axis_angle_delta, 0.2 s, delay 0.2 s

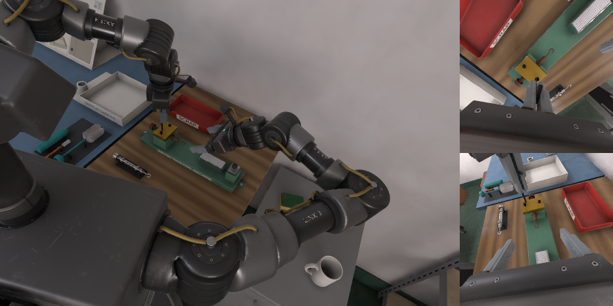R 506 -150 127, 21 74 -64, 96 -28 0, 92. L 532 -10 149, 0 -1 -100, -96 -28 0, 5. Base. Camera -79 -260 790, 64 2 -76, 21 -96 16

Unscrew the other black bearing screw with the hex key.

right position: 0.0 0.0 0.0
left position: 0.5 -0.2 0.1; rotation: 0.00 -0.01 -1.00 57.8; gripper: 0.0
base: 0.0 0.0 0.0
